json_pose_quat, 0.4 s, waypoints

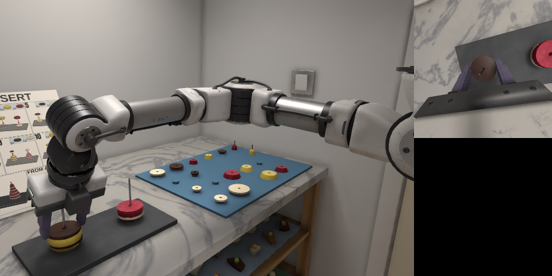R 698 383 59, 43 3 -90, 5 -100 -1, 53. Base. Camera 174 530 352, 70 -67 -25, -69 -72 2
{"arm": {"position": [0.698, 0.383, 0.059], "rotation": [0.009, -0.975, -0.025, -0.220], "gripper": 0.053}, "base": [0.000, 0.000, 0.000]}

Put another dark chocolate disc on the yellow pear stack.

{"arm": {"position": [0.698, 0.383, 0.057], "gripper": 0.067}}
